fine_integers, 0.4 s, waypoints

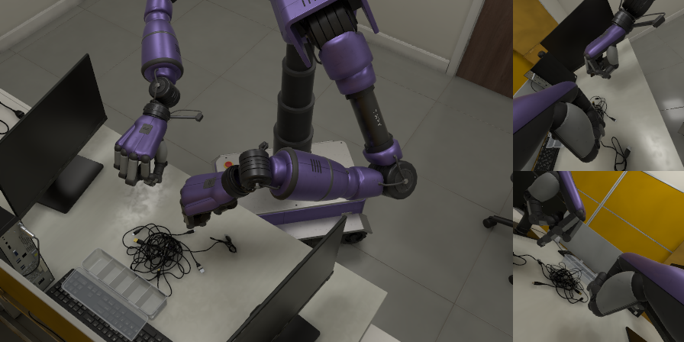R 627 412 849, 24 44 -86, 41 76 50, 0, tips 58 103 145, 39 45 191, 11 76 130, -18 70 116, -39 68 104. L 430 570 879, 0 0 -100, -94 34 0, 0, tips 39 -79 144, 29 -88 219, 11 -77 131, -17 -69 119, -40 -67 109. Camera 471 1529 2286, -12 -62 -78, -98 17 2
62682,41228,84910,7056,28302,7613,0,5785,10297,14524,3886,4452,19110,1052,7620,13040,-1769,7021,11569,-3906,6764,10408,42980,56991,87914,-18014,25733,45,0,3880,-7867,14431,2939,-8795,21918,1076,-7672,13098,-1705,-6940,11859,-3957,-6651,10888

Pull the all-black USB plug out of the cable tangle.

62665,41228,84919,7054,28301,7615,8163,3698,1204,21895,2655,16844,21726,606,14236,21303,-2062,11819,19802,-4088,8911,16920,42956,56997,87913,-18020,25731,38,0,3719,-7808,14099,3002,-8380,21779,1064,-7630,12988,-1710,-6990,11590,-3891,-6736,10401
